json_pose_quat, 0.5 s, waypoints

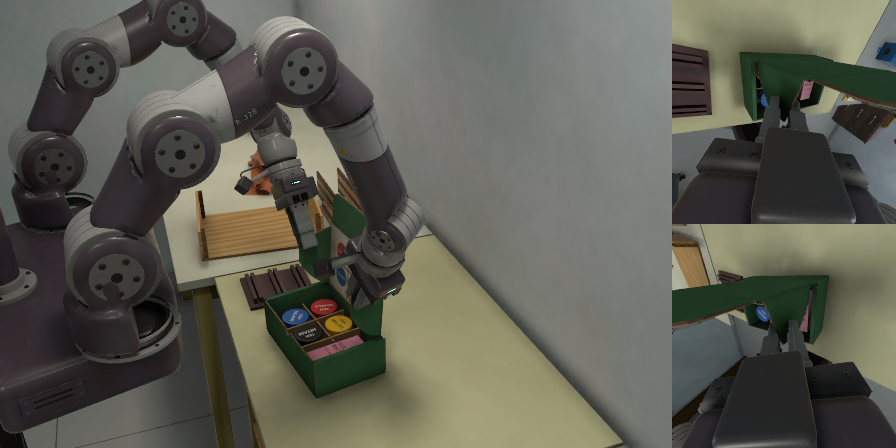R 435 -135 175, 5 54 -84, 4 -84 -54, 15. L 450 67 175, -1 -53 -85, -13 -84 53, 15. Base. Camera -67 -955 821, 44 77 -47, 86 -51 -4
{"right": {"position": [0.435, -0.135, 0.175], "rotation": [0.281, -0.959, -0.012, -0.031], "gripper": 0.015}, "left": {"position": [0.450, 0.067, 0.175], "rotation": [0.277, 0.959, -0.062, 0.014], "gripper": 0.015}, "base": [0.000, 0.000, 0.000]}

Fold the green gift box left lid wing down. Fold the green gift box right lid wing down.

{"right": {"position": [0.409, -0.130, 0.157], "rotation": [0.298, -0.947, 0.004, -0.118]}, "left": {"position": [0.422, 0.065, 0.156], "rotation": [0.305, 0.946, -0.049, 0.094], "gripper": 0.016}}
